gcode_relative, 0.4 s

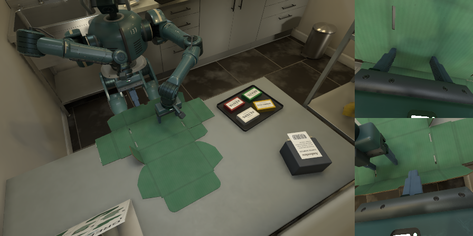R 436 -68 901, 58 1 -82, 1 -100 -1, 0. L 509 45 817, -23 0 -97, 1 -100 0, 80. Base. Camera 1105 -164 1542, -60 26 -76, 45 89 -5

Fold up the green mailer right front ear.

T1 G91 G1 X-37.9 Y-92.3 Z-13.0 A-0.1 B7.1 C0.1 S0.0
T2 G91 G1 X0.0 Y0.0 Z0.0 A0.0 B0.0 C0.0 S80.0
